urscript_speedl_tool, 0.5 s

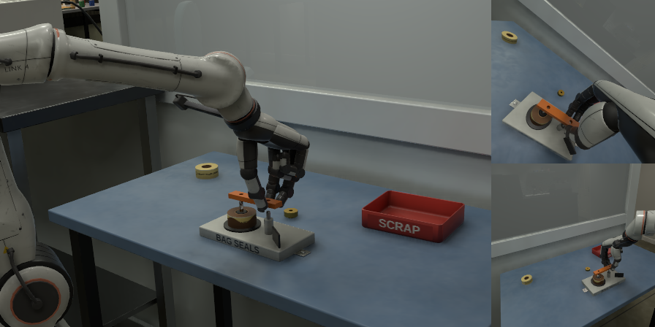R 19 474 1259, 0 100 0, 67 0 74, 16, tips 21 49 175, 34 86 178, 8 86 177, -14 59 81, -31 59 73. Base. Camera 569, -2 30 95, 100 5 0

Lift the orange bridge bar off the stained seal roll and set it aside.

speedl(in_tool([-0.149, 0.059, 0.002, 0.00, 0.00, 0.00]), a=5)
rq_move(253)
set_thumb([0.000, 0.000, 0.000])
set_index([0.000, 0.000, 0.000])
set_middle([0.000, 0.000, 0.000])
set_ring([0.000, 0.003, -0.001])
set_little([0.000, 0.000, 0.000])
set_base([0.000, 0.000, 0.000])
